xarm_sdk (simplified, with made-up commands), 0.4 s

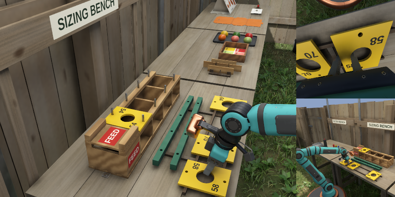R 399 97 22, 28 13 -95, -41 91 0, 29. Camera -2 736 718, 64 -59 -50, -69 -73 -2
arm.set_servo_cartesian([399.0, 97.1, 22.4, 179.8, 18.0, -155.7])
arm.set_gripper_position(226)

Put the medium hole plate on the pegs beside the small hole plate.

arm.set_servo_cartesian([401.1, 96.8, 44.8, 179.8, 18.0, -155.7])
arm.set_gripper_position(0)
